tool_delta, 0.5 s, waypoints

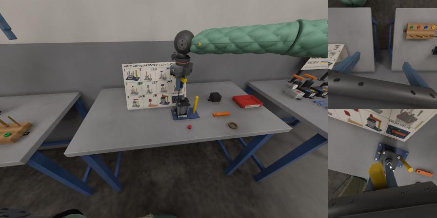R 87 295 534, 0 100 0, 79 0 62, 17. L -598 54 466, 0 100 0, -99 0 10, 110. Base. Camera 502, 0 65 76, 100 0 0

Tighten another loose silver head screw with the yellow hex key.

R489494500500500368483 L500500501500500500500 B500500500
